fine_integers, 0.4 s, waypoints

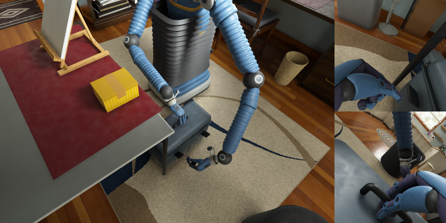R 415 492 351, -2 19 -98, -8 98 19, 2, tips 14 29 144, 22 48 142, 6 43 141, -11 47 140. L 512 713 268, 16 -85 -50, -87 -36 33, 0, tips 18 -41 143, 14 -52 145, 7 -35 81, -9 -31 70. Camera 937 992 1462, -36 -45 -81, -80 60 3
41515,49180,35056,1205,-31106,-2955,226,1381,2859,14425,2189,4843,14237,554,4328,14062,-1058,4697,13952,51231,71259,26751,19380,-10484,8057,0,1815,-4063,14270,1385,-5165,14479,655,-3466,8089,-878,-3112,7027

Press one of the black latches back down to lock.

41596,49132,33515,1152,-31156,-3317,0,1675,5261,14322,1880,3045,13336,549,3842,13769,-1036,3895,13547,53840,67558,24513,19382,-9474,8098,2,1628,-3326,14077,1403,-4951,14409,646,-3430,8079,-879,-3104,7027
